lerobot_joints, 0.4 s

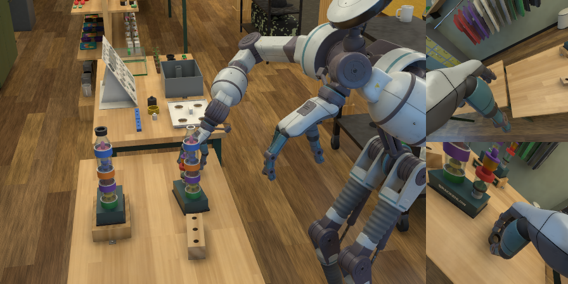R joints 42 80 -45 125 31 -49 61, 561 -387 35, 0 0 -100, 100 0 0, 32, tips 21 30 153, 34 82 155, 8 82 154. L joints 102 75 -44 110 77 -89 30, 662 458 503, 1 0 -100, -100 0 -1, 119, tips 22 14 152, 30 -130 154, 6 -130 154. Torso joints 450. Base. Camera 1311 1374 1123, -38 -81 -45, -90 43 -1
{"right_j1.pos": 42.2, "right_j2.pos": 79.7, "right_j3.pos": -45.5, "right_j4.pos": 125.0, "right_j5.pos": 30.5, "right_j6.pos": -49.5, "right_j7.pos": 61.2, "right_grip.pos": 27, "right_thumb_x.pos": 20.6, "right_thumb_y.pos": 29.6, "right_thumb_z.pos": 153.0, "right_index_x.pos": 33.8, "right_index_y.pos": 82.2, "right_index_z.pos": 154.7, "right_middle_x.pos": 8.4, "right_middle_y.pos": 82.4, "right_middle_z.pos": 154.1, "left_j1.pos": 102.0, "left_j2.pos": 75.1, "left_j3.pos": -44.4, "left_j4.pos": 109.8, "left_j5.pos": 77.3, "left_j6.pos": -89.3, "left_j7.pos": 29.6, "left_grip.pos": 100, "left_thumb_x.pos": 21.5, "left_thumb_y.pos": 13.6, "left_thumb_z.pos": 151.9, "left_index_x.pos": 29.9, "left_index_y.pos": -129.6, "left_index_z.pos": 153.6, "left_middle_x.pos": 5.8, "left_middle_y.pos": -130.1, "left_middle_z.pos": 154.5, "t1.pos": 449.8, "forward.pos": 0.0, "left.pos": 0.0, "turn_left.pos": 0.0}

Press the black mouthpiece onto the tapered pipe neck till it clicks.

{"right_j1.pos": 46.5, "right_j2.pos": 82.5, "right_j3.pos": -41.8, "right_j4.pos": 129.1, "right_j5.pos": 39.3, "right_j6.pos": -54.4, "right_j7.pos": 58.1, "right_grip.pos": 15, "right_thumb_x.pos": 23.6, "right_thumb_y.pos": 51.2, "right_thumb_z.pos": 147.9, "right_index_x.pos": 31.7, "right_index_y.pos": 70.2, "right_index_z.pos": 151.6, "right_middle_x.pos": 8.6, "right_middle_y.pos": 72.9, "right_middle_z.pos": 151.1, "left_j1.pos": 102.0, "left_j2.pos": 75.1, "left_j3.pos": -44.4, "left_j4.pos": 109.7, "left_j5.pos": 77.3, "left_j6.pos": -89.3, "left_j7.pos": 29.6, "left_grip.pos": 100, "left_thumb_x.pos": 21.5, "left_thumb_y.pos": 13.6, "left_thumb_z.pos": 151.9, "left_index_x.pos": 29.9, "left_index_y.pos": -129.6, "left_index_z.pos": 153.6, "left_middle_x.pos": 5.8, "left_middle_y.pos": -130.1, "left_middle_z.pos": 154.5, "t1.pos": 449.9, "forward.pos": -0.1, "left.pos": -0.1, "turn_left.pos": 0.0}
